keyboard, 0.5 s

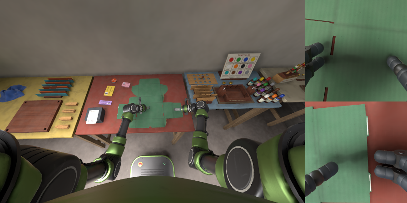R 245 869 447, -13 92 38, 99 11 6, 47, tips 0 -32 129, 12 31 130, -12 32 131. L -100 860 467, -8 86 51, 100 5 7, 93, tips 0 55 146, 12 -54 146, -12 -55 147. Base. Camera 881, 0 85 53, 100 0 0

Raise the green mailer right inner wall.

R> a15 f6 L> middle 0 1 0
